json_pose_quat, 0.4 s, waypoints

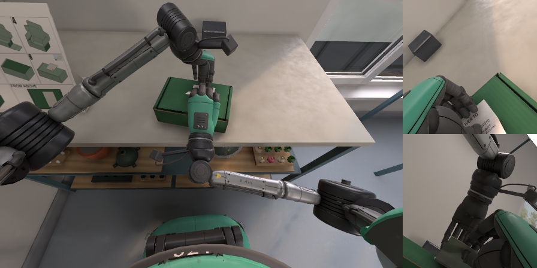R 496 -41 891, 91 -14 -38, 38 -6 92, 0, tips 15 44 123, 20 55 125, 4 55 124, -12 52 121, -27 54 110. L 561 -70 871, -9 -4 -99, -88 47 6, 16, tips 15 -31 125, 21 -62 125, 4 -62 126, -12 -63 122, -27 -65 109. Base. Head -6 46. Camera 168 -9 1206, 53 -7 -85, -10 -99 2
{"right": {"position": [0.496, -0.041, 0.891], "rotation": [0.422, 0.633, 0.540, 0.361], "gripper": 0.000, "thumb": [0.015, 0.044, 0.123], "index": [0.020, 0.055, 0.125], "middle": [0.004, 0.055, 0.124], "ring": [-0.012, 0.052, 0.121], "little": [-0.027, 0.054, 0.110]}, "left": {"position": [0.561, -0.070, 0.871], "rotation": [0.051, 0.514, -0.856, -0.005], "gripper": 0.016, "thumb": [0.015, -0.031, 0.125], "index": [0.021, -0.062, 0.125], "middle": [0.004, -0.062, 0.126], "ring": [-0.012, -0.063, 0.122], "little": [-0.027, -0.065, 0.109]}, "base": [0.000, 0.000, 0.000], "head": [-0.105, 0.798]}

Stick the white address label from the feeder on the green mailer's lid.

{"right": {"position": [0.495, -0.041, 0.891], "thumb": [0.016, 0.053, 0.120], "index": [0.020, 0.047, 0.122], "middle": [0.004, 0.051, 0.122]}, "left": {"position": [0.561, -0.069, 0.859], "index": [0.021, -0.061, 0.125], "little": [-0.028, -0.065, 0.109]}, "head": [-0.102, 0.798]}
